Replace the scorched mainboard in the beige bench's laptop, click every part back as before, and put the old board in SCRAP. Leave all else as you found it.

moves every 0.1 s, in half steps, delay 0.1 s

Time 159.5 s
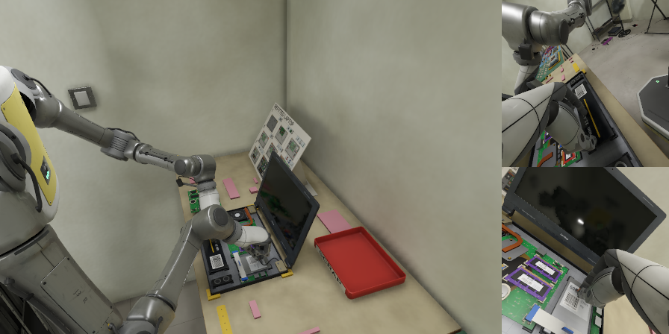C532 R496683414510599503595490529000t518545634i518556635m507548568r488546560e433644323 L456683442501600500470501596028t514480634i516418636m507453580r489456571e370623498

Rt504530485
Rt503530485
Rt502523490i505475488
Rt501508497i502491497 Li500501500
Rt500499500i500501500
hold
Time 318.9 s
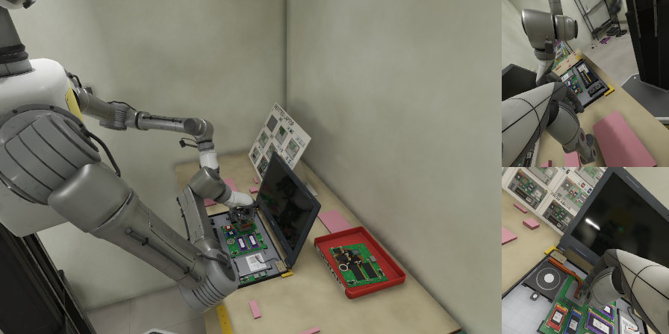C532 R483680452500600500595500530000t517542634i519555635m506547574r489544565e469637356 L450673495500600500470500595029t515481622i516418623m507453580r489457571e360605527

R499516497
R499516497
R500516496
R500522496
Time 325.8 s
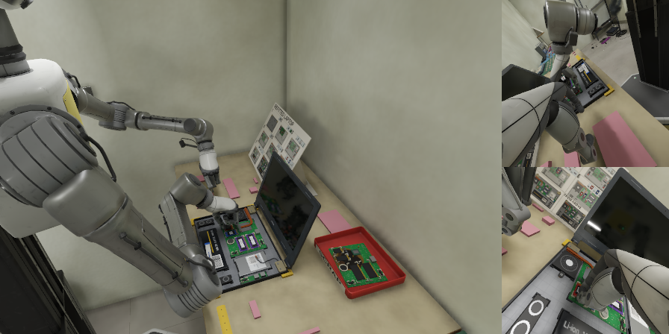C532 R469684452501600501595499530000t516538635i518553635m507547580r489544571e460641357 L450673494500600500470500595029t515481622i516418623m507453580r489457571e361606527

R512478464t501509497i501494498
R510490459499500502500t502516494i503486494m500500496r500500497
R507502466497500501500t501505498i501496499
R503512479r500500497
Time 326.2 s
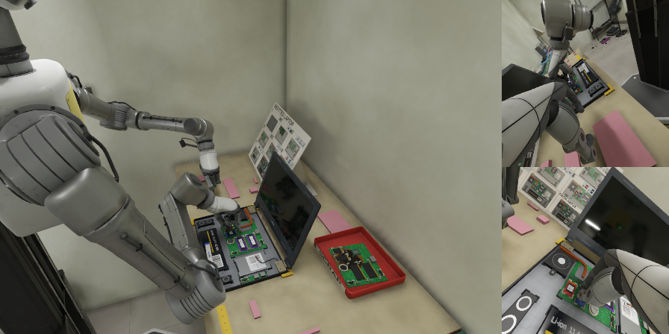C532 R471681445501600501595499530000t517543634i520553635m507547578r489544569e463641350 L450672494500600500470500595029t515481622i516418623m507453580r489457571e360606527

R501516494t501503499i499497499m500500497r500500497
R500518500r500501497
R499516497m500501498
R497522497t504521491i503481491
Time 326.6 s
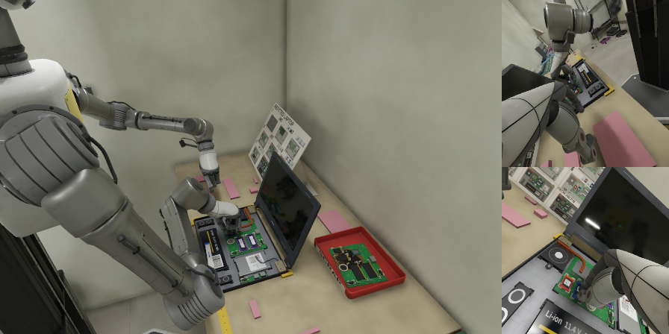C532 R472684444501600500595499530000t517541635i519553635m507547574r489545565e462641349 L450672495500600500470500595029t515481622i516418623m507453580r489457571e361605527

R497528497t507534483i506469482m500500499
R497528497t507547471i510457468m500500498r500500498
Rt507547471i511455466m500500497r500501497e503500499
R495528496t507547471m500500497
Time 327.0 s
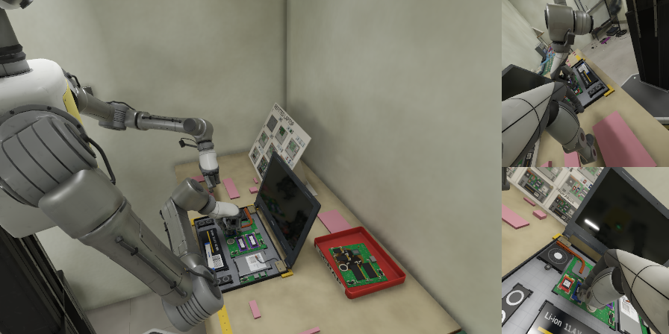C532 R472684444502600501595498530000t517542634i519551634m507547572r489545564e463641349 L449672494500600500470500595029t515481622i516418623m507453580r489457571e361606527

Rt507546471i511456466m500500497r500501498
R495526496t507546471m500501497r500501498
R497510497499500502500t507546471
R499492493t507546471
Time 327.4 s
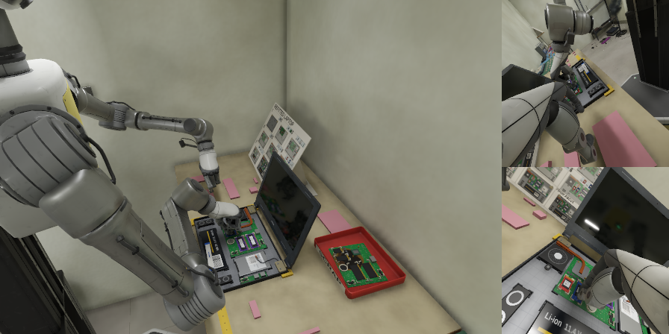C532 R472684444502600501595498530000t517542634i519551634m507548569r489546561e463641349 L450672494500600500470500595029t515481622i516418623m507453580r489457571e361606527

R498482475t507545472i510457469
R498480457t506544472
R497490450t506544472i510456468e508494459
R496502456499500502500t506543473
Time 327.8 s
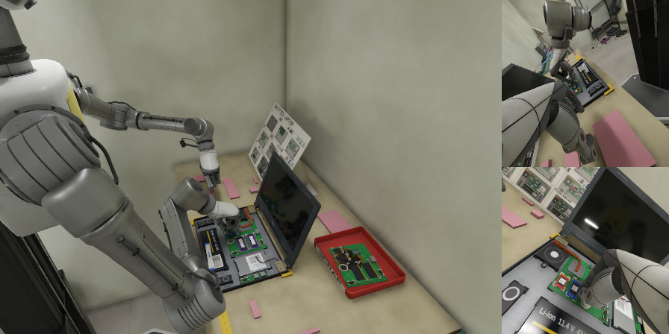C532 R472681439501600501595499530000t518545633i518553635m507548568r489547560e463641343 L450673495500600500470500595029t515481622i516418623m507453580r489457571e360605527

R498512475t506543473
R502518492t506544473
R501518498t506544473
R499518497t508537479i508462475m500501497r500501498
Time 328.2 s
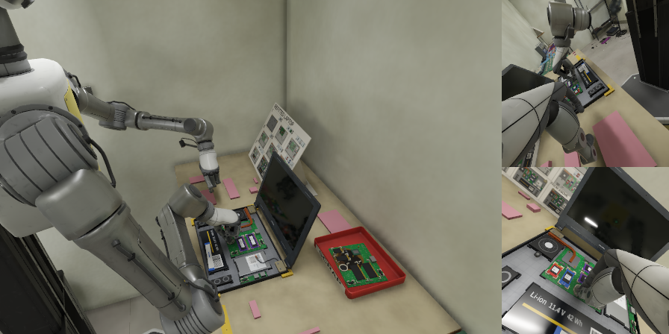C532 R472683435500600501595500530000t518544633i519553635m507548568r489547560e463641340 L450672495500600500470500595029t515481622i516418623m507453580r489457571e361605527

R499522497t507530484i507469482
R499528497t505522489i505478488m500501497r500501498
R497530497t503514493i503487494m500501497r500501498
Rt501506497i501497499r500501498
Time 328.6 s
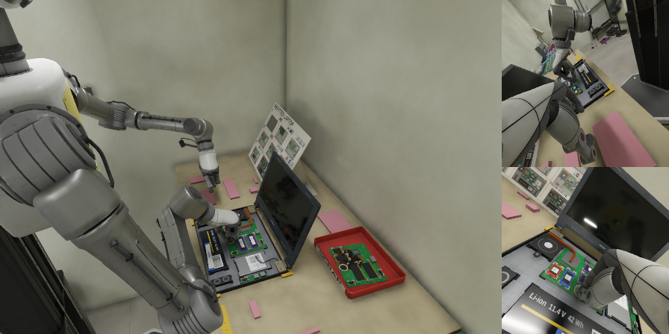C532 R472684435501600502596498529000t517542634i519551634m507550565r489547559e463641340 L449672494500600500470500595029t515481622i516418623m507453580r489457571e361605527

R492528498497498503500t505523490i503482491m500499502r500500501
Rt509540478i503469478m500499504r500499502
Rt510546472i508462470m500499504
R495526491t509544474i509463471
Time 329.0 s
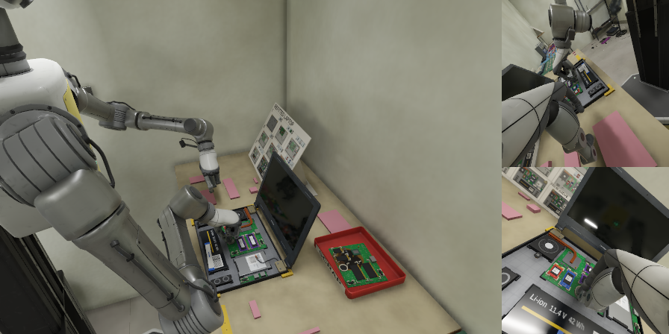C532 R472684435501600502595498530000t517540634i519549633m507549566r489547559e463641340 L450673495500600500470500595029t515481622i516418623m507453580r489457571e361605527

R493508490t508539479i507471480m500499503r500499502
R492486488500500500500t504519493i502493495m500498507r500498506e504500495
R477468469502500496500t500499500i498513502m500500508r500498507e498500481
R456456451502500492500t499493501i498516502m500501508r500499506e485502466
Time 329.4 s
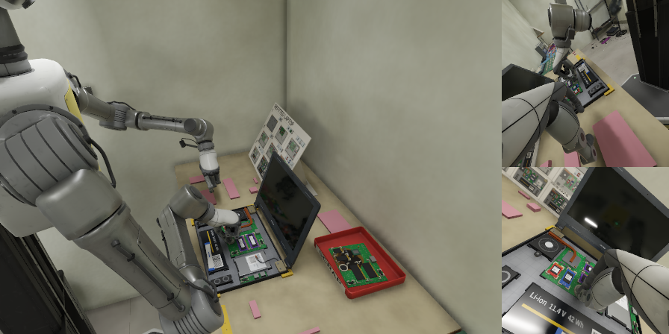C532 R472683434501600501595499530000t517541633i520551634m507547570r489545562e463641339 L450673495500600500470500595029t515481622i516418623m507453580r489457571e361606527

R437470436502500490500i497513502m500500506r500499506e471506458
R432488433501500489500i498507501e466508454
R444502445500500491500e471506462
R462510463e479504473
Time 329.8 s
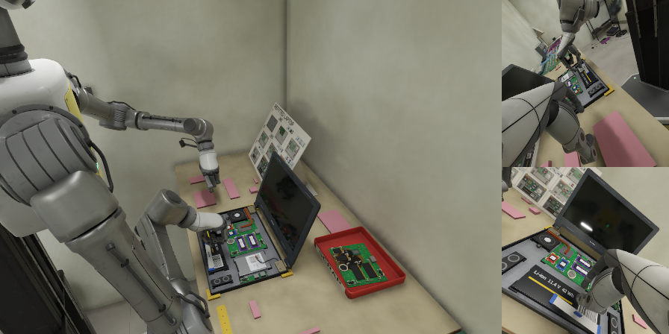C532 R461677423507600503595492530006t516535634i517567636m507547579r489543570e458643330 L449672494500600500470500595029t515481622i516418623m507453580r489457571e360605527

R481510480
R493504492500500500500
hold
Rt500501500
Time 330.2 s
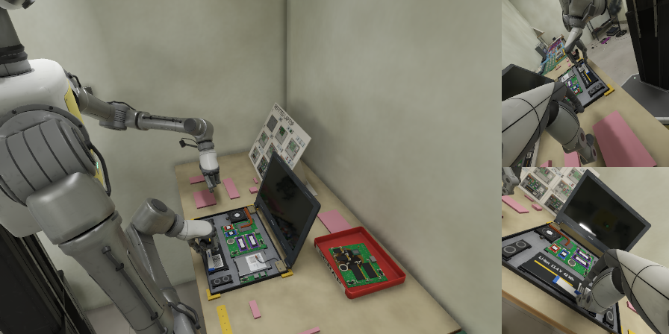C532 R456679418510599503595490530006t516535634i517567636m507547580r489543571e455643326 L450672495500600500470500595029t515481622i516418623m507453580r489457571e361605527

hold
R499504497500502500500
R499512497500506500500
R499516497500508500500
R500518496500508500500
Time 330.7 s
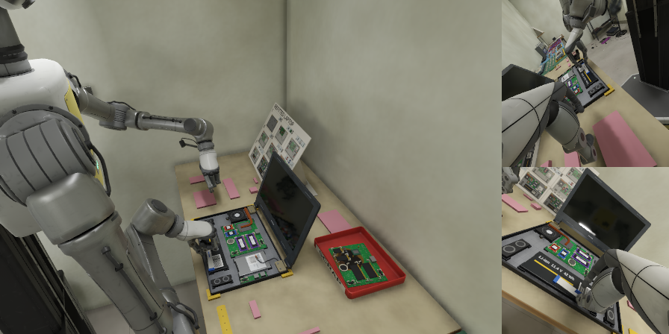C532 R456680418510599503595490528005t516535634i517567636m507547580r489543571e454643327 L450672494500600500470500595029t515481622i516418623m507453580r489457571e361605527

hold
R501504498
hold
hold
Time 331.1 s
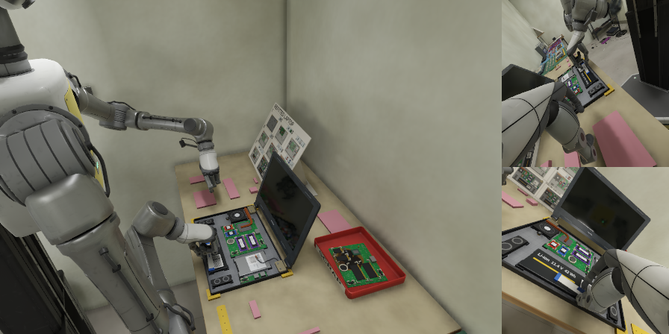C532 R456682418510599502596490525005t516535634i517567636m507547580r489543571e452644327 L450672495500600500470500595029t515481622i516418623m507453580r489457571e361605527

Ri500498500
Rt500503500i500495500
Rt501504500i501494500
Ri501494500
Rt501503501i501494500
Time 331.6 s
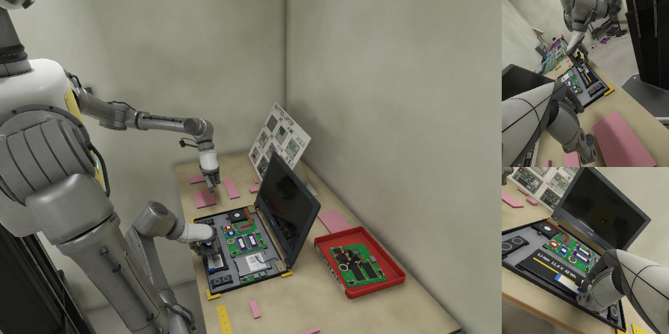C532 R456682418510599502596490525000t517538634i517562636m507547580r489543571e452644327 L450672495500600500470500595029t515481622i516418623m507453580r489457571e361605527

Rt500503500i500494499
Rt501504500
Rt501505500
Rt500503499i500497499
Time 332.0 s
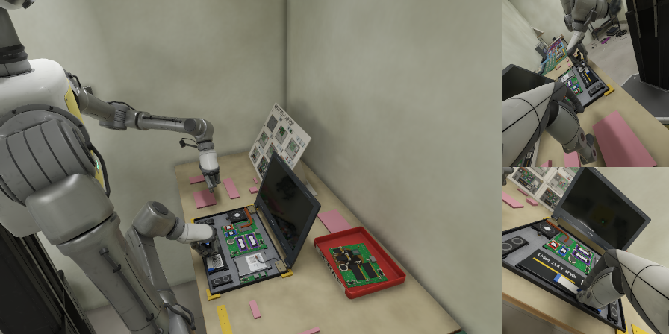C532 R456682418510599502596490525000t517541635i518557636m507547580r489543571e452644327 L450673495500600500470500595029t515481622i516418623m507453580r489457571e361605527

Rt501515494i503484493m500500498r500500498
Rt503526488i506472486m500500496r500500497
R499494497t504532484i507467482r500500497
R499486497t504531484m500500497r500500497
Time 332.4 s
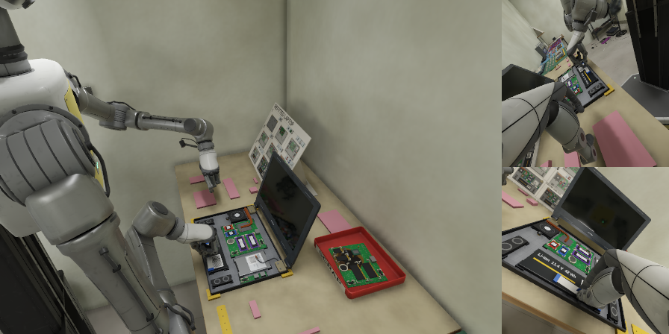C532 R456682418510599502596490525000t517543634i518555635m507547578r489543569e452644327 L450673495500600500470500595029t515481622i516418623m507453580r489457571e361605527

R499480497t504531485m500500497r500500497
R499478497t503530485m500500497r500500497e492502503
R499484497t503530485m500500497r500501497e490504502
Rt503531485m500500497r500501497
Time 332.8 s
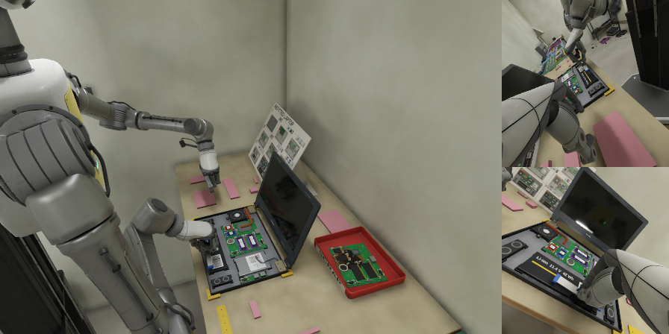C532 R456678418510600502596490525000t517543634i518555635m507547573r489544565e451645327 L450672495500600500470500595029t515481622i516418623m507453580r489457571e361605527

R499498497t503531485m500500497r500501497
Rt503530485m500500497
Rt503530485m500501497r500501498
R517498492499500502500t503530485
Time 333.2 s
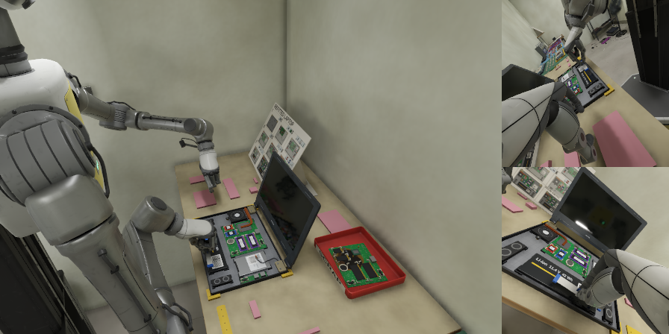C532 R456678418510600502596490525000t517543634i518555635m507547570r489545562e451645327 L450673495500600500470500595029t515481622i516418623m507453580r489457571e361606527

R538498484497500505500t503531485r500502499
R565496475497498507500t503530485
R586496467496498509500t503530485e558468461
R593496466495496511500t503530485e563462459
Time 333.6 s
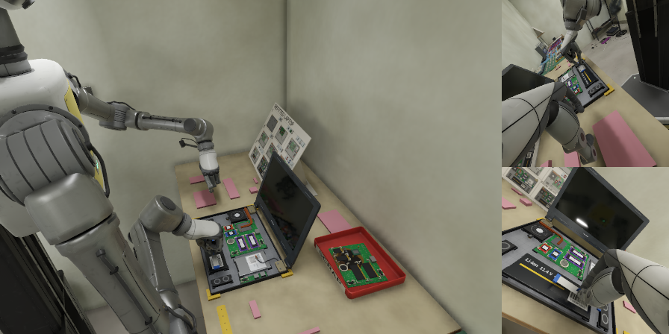C532 R463678415506600501597494525000t517543634i518555635m507548568r489547560e455643324 L450673495500600500470500595029t515481622i516418623m507453580r489457571e361606527

R588498468496496514500t503530485e557464462
R559510477t503530485e537474473
R531522486499500502500t503530485
R510520493t503530485
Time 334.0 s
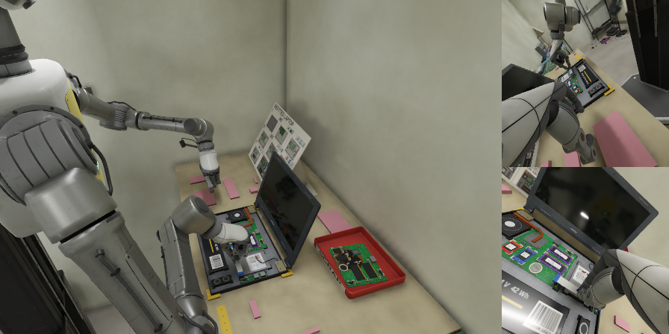C532 R480679409498600498596502528000t517543634i518555635m507548568r489547560e466636316 L450673494500600500470500595029t515481622i516418623m507453580r489457571e361606527

R502510496t503530485
R498502499500500500500t503530485
Rt503530485
Rt503530485
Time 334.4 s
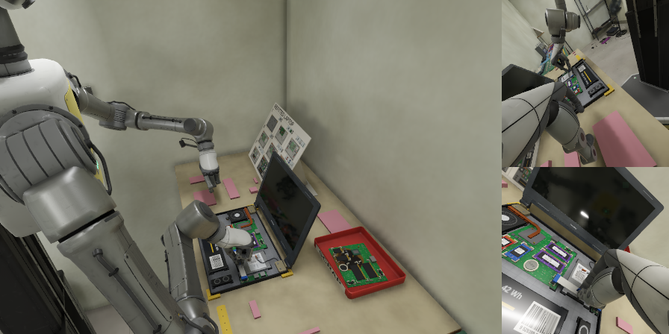C532 R482682409498600497596503527000t517543634i518555635m507548568r489547560e466635315 L450673494500600500470500595029t515481622i516418623m507453580r489457571e360605527

R497502497501500498500t503530485
R495508497504498495500t503530485
R496510498t503530485
R499508497t503530485
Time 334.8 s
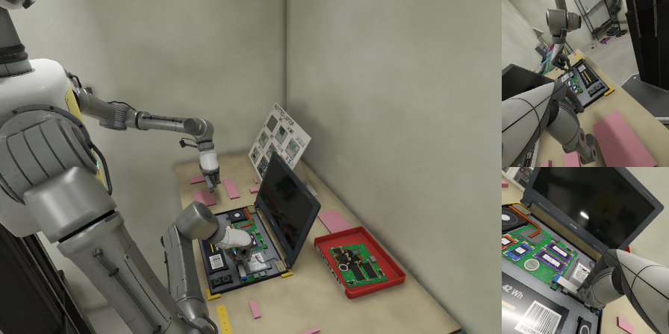C532 R481682409500600498596501528000t517543634i518555635m507548568r489547560e465635314 L450673494500600500470500595029t515481622i516418623m507453580r489457571e361605527

R499508497t503531485
R499510497t503531484
R499516497t503531484
R499522497t503531484
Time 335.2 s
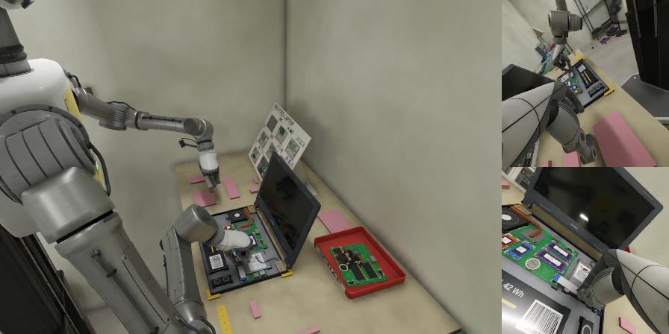C532 R481683409501600499596499528000t517543634i518554635m507548568r489547560e465635314 L450672494500600500470500595029t515481622i516418623m507453580r489457571e361605527

R499524497t504531484
R499530497t504531485
R499532497t504531485
Rt504531485
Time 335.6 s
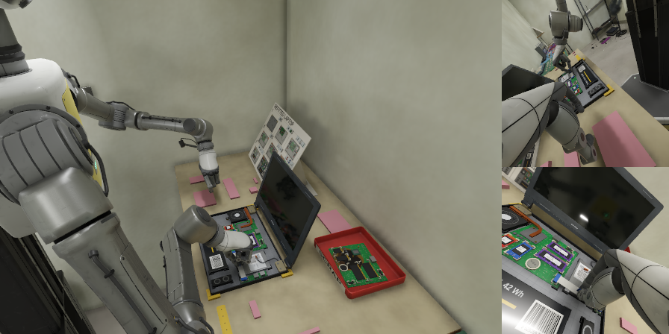C532 R482684409501600500596499528000t517543633i518554635m507548568r489547560e465635314 L449672494500600500470500595029t515481622i516418623m507453580r489457571e361605527

Rt504531485
Rt504531485
Rt504531485
R499524497t504531485
R499514497t504531485
R499504497t504531485
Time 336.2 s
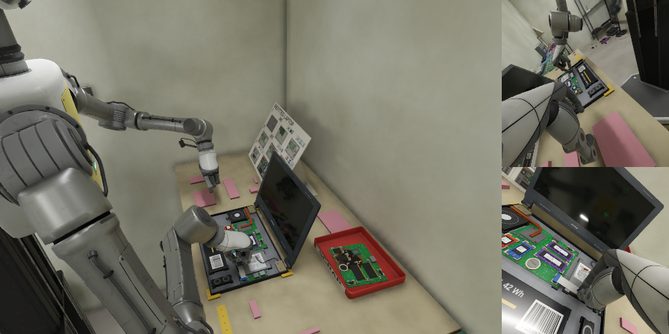C532 R482684409501600500596499528000t517543633i518554635m507548568r489547560e465636314 L449672494500600500470500595029t515481622i516418623m507453580r489457571e361606527

R499496497t504531485e505498503
R497494497t504531485e505496503
Rt504531485
Rt504531485
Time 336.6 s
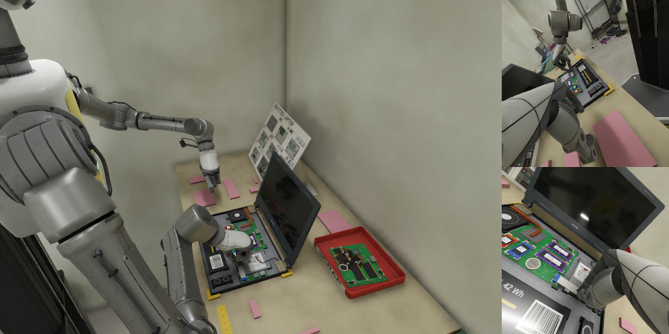C532 R482683409500600499596500528000t517543633i518554635m507548568r489547560e465635314 L450673495500600500470500595029t515481622i516418623m507453580r489457571e361605527

Rt504531485
Rt504531485
Rt504531485
R499498497t504531485
R499494497500498500500t504531485
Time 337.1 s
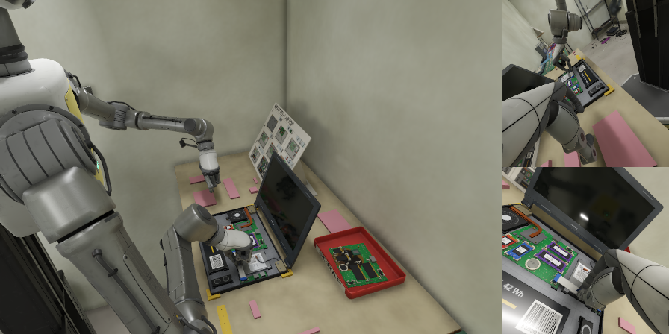C532 R481683409500600499596500528000t517543633i518554635m507548568r489547560e465635314 L450672495500600500470500595029t515481622i516418623m507453580r489457571e361605527

R499494497500496500500t504531485
Rt504531485
Rt504531485
Rt504531485
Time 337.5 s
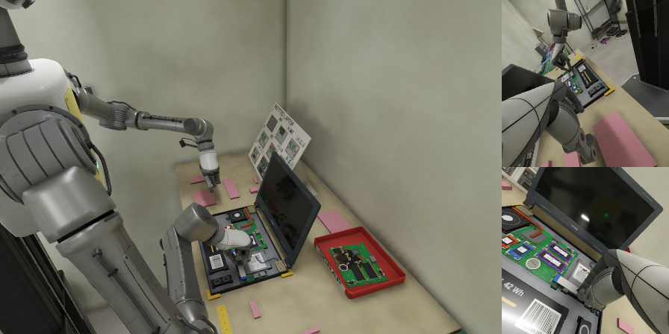C532 R481682409500600499595500530000t517543633i518554635m507548568r489547560e466635313 L450672494500600500470500595029t515481622i516418623m507453580r489457571e361605527

Rt504531485
Rt504531485
R500502500502500501500t504531485
R500504500504502500500t504531485
R499504497t504531485
R499504497t504531485
Rt504531485
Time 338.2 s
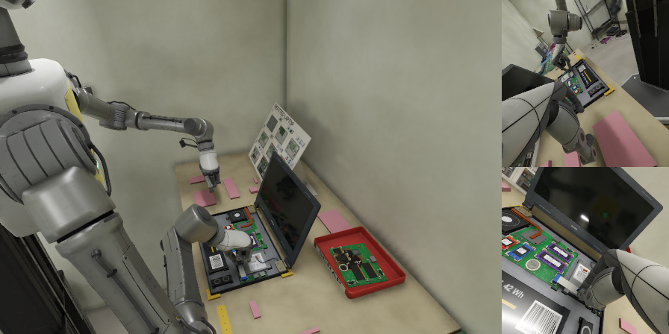C532 R482683409500600501596499529000t517543633i518554635m507548568r489547560e465635313 L450672494500600500470500595029t515481622i516418623m507453580r489457571e361605527

Rt504531485
Rt504531485
Rt504531485
Rt504531485
R497500497499498502500t504531485
Rt504531485
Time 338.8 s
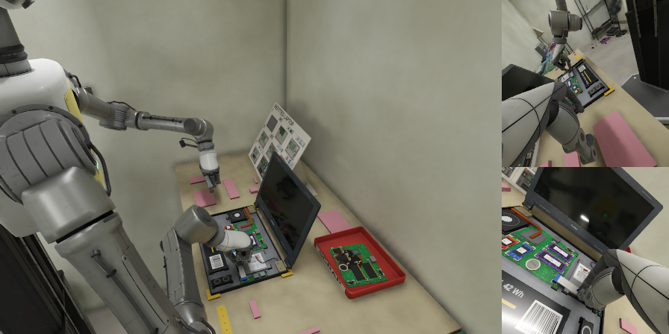C532 R482683409500600501596499529000t517543633i518554635m507548568r489547560e465635313 L450672494500600500470500595029t515481622i516418623m507453580r489457571e361605527

R496500498500498500500t504531485
Rt504531485
Rt504531485
R499502497t504531485
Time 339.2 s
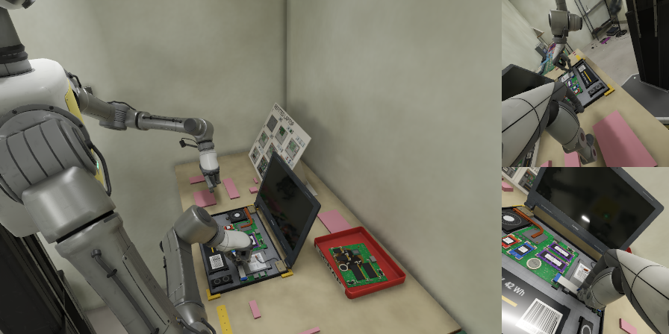C532 R481683409501600501595499531000t517543633i518555635m507548568r489547560e465635313 L450672494500600500470500595029t515481622i516418623m507453580r489457571e361605527

Rt504531485
Rt504531485
Rt504531485
Rt504531485
Rt504531485
R499504497t504531485
R499510497t504531485
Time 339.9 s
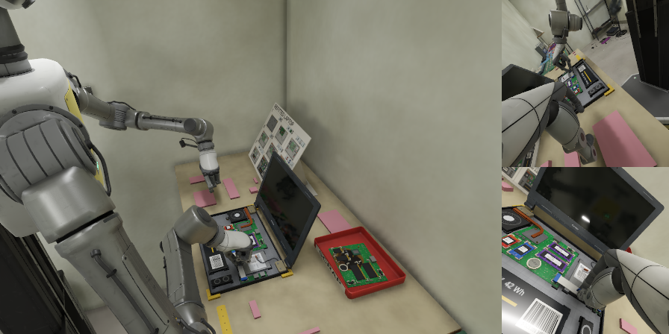C532 R481683409501600501595499531000t517543633i518555635m507548568r489547560e465635312 L450673494500600500470500595029t515481622i516418623m507453580r489457571e361605527

R499514497t504531485
R499518497t504531485
R497524497t504531485
R497528497t504531485
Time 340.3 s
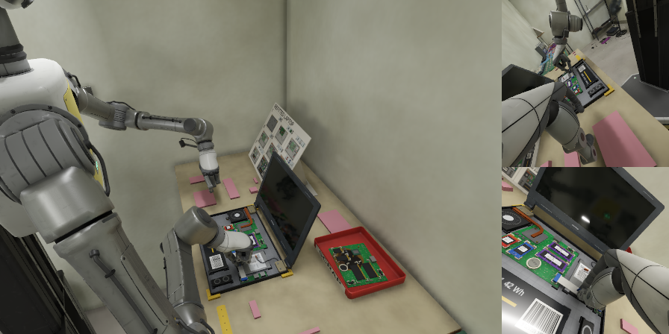C532 R481684409501600501595499530000t517543633i518554635m507548568r489547560e465635312 L449672494500600500470500595029t515481622i516418623m507453580r489457571e361605527

Rt504531485
Rt504531485
Rt504531485
Rt504531485
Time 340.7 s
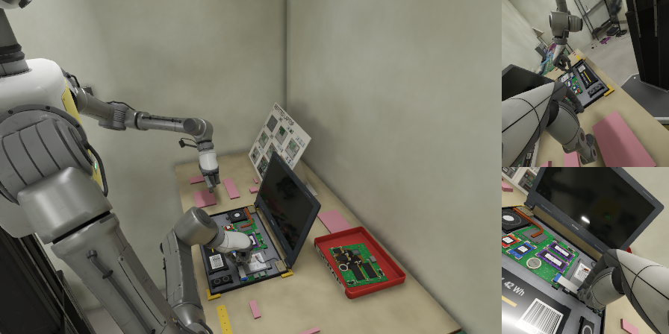C532 R481684409501600501595499530000t517543633i518554635m507548568r489547560e465635312 L449672494500600500470500595029t515481622i516418623m507453580r489457571e361606527

R497524497t504531485
R497516497t504531485
R497508497t504531485e504498500
R497500497t504531485
R497494497t504531485
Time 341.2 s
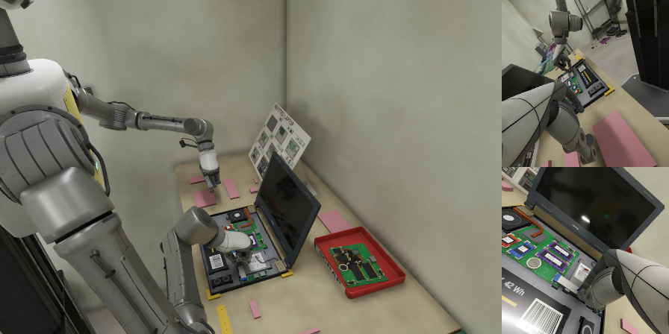C532 R481684409500600501595499531000t517543633i518555635m507548568r489547560e466635312 L450673495500600500470500595029t515481622i516418623m507453580r489457571e361606527

Rt504531485
Rt504531485
Rt504531485
Rt504531485
